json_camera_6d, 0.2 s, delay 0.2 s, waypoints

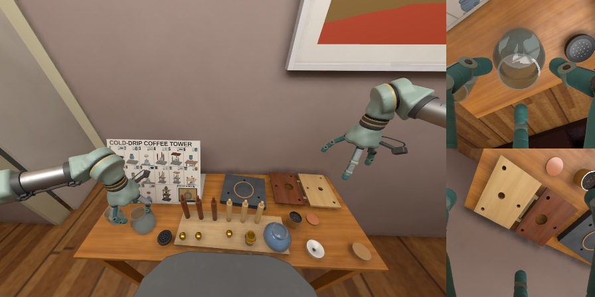R 449 48 546, 0 78 62, -100 -2 3, 142, tips 0 -82 147, 71 41 147, -71 41 147. L -325 229 554, 0 78 62, 100 2 -3, 71, tips 0 44 147, 38 -22 147, -38 -22 147. Base. Camera 645, 0 -78 -62
{"right": {"position": [0.449, 0.048, 0.546], "rotation": [-0.035, 0.619, -0.784, -0.999, -0.023, 0.026], "gripper": 0.142, "thumb": [0.000, -0.082, 0.147], "index": [0.071, 0.041, 0.147], "middle": [-0.071, 0.041, 0.147]}, "left": {"position": [-0.325, 0.229, 0.554], "rotation": [0.032, -0.620, 0.784, 0.999, 0.019, -0.026], "gripper": 0.071, "thumb": [0.000, 0.044, 0.147], "index": [0.038, -0.022, 0.147], "middle": [-0.038, -0.022, 0.147]}, "base": [0.000, 0.000, 0.000]}

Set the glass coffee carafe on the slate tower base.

{"right": {"position": [0.449, 0.047, 0.545], "rotation": [-0.043, 0.621, -0.783, -0.999, -0.026, 0.034], "gripper": 0.142, "thumb": [0.000, -0.082, 0.147], "index": [0.071, 0.041, 0.147], "middle": [-0.071, 0.041, 0.147]}, "left": {"position": [-0.328, 0.249, 0.570], "rotation": [0.041, -0.620, 0.783, 0.999, 0.024, -0.033], "gripper": 0.070, "thumb": [0.000, 0.042, 0.147], "index": [0.036, -0.021, 0.147], "middle": [-0.036, -0.021, 0.147]}, "base": [0.001, 0.000, 0.000]}
